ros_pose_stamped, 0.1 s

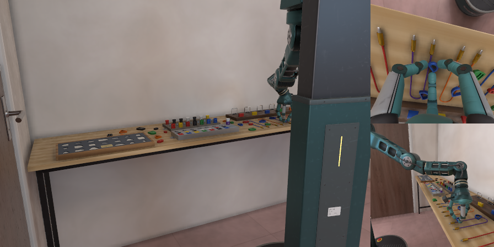R 610 -216 21, 0 0 -100, 7 100 0, 24, tips 0 -20 153, 18 11 153, -17 10 153. Base. Camera -984 618 426, 96 -15 -24, -16 -99 -3
pose: {position: {x: 0.6102, y: -0.2156, z: 0.0207}, orientation: {x: 0.037, y: 0.999, z: 0.000, w: 0.001}}
gripper: {position: 0.0241}
thumb: {thumb_x: 0.0000, thumb_y: -0.0199, thumb_z: 0.1525}
index: {index_x: 0.0183, index_y: 0.0106, index_z: 0.1526}
middle: {middle_x: -0.0173, middle_y: 0.0100, middle_z: 0.1525}
base: {forward: 0.0000, left: 0.0000, turn_left: 0.000}

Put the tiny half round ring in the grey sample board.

pose: {position: {x: 0.6081, y: -0.2092, z: 0.0446}, orientation: {x: 0.050, y: 0.999, z: -0.007, w: 0.017}}
gripper: {position: 0.0200}
thumb: {thumb_x: 0.0000, thumb_y: -0.0191, thumb_z: 0.1523}
index: {index_x: 0.0164, index_y: 0.0096, index_z: 0.1523}
middle: {middle_x: -0.0151, middle_y: 0.0090, middle_z: 0.1523}
